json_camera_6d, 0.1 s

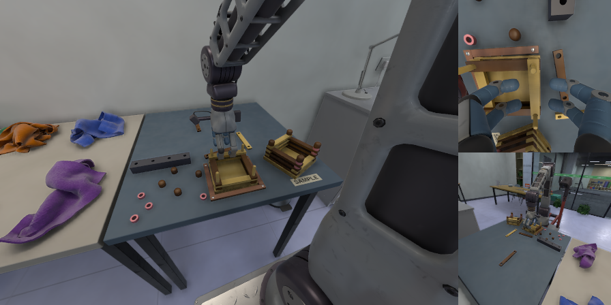R -19 -6 509, 0 78 63, -23 -61 76, 43, tips 18 -30 130, 18 29 130, -18 29 131, -18 -29 131. Base. Head -20 39. Camera 375, 0 -78 -63
{"arm": {"position": [-0.019, -0.006, 0.509], "rotation": [-0.972, 0.146, -0.182, -0.234, -0.610, 0.757], "gripper": 0.043, "thumb": [0.018, -0.030, 0.130], "index": [0.018, 0.029, 0.130], "middle": [-0.018, 0.029, 0.131], "ring": [-0.018, -0.029, 0.131]}, "base": [0.000, 0.000, 0.000], "head": [-0.350, 0.679]}

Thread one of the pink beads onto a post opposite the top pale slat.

{"arm": {"position": [-0.029, -0.026, 0.481], "rotation": [-0.976, 0.136, -0.169, -0.217, -0.613, 0.760], "gripper": 0.045, "thumb": [0.018, -0.030, 0.130], "index": [0.018, 0.031, 0.130], "middle": [-0.018, 0.031, 0.131], "ring": [-0.018, -0.030, 0.131]}, "base": [0.000, 0.000, 0.000], "head": [-0.349, 0.679]}
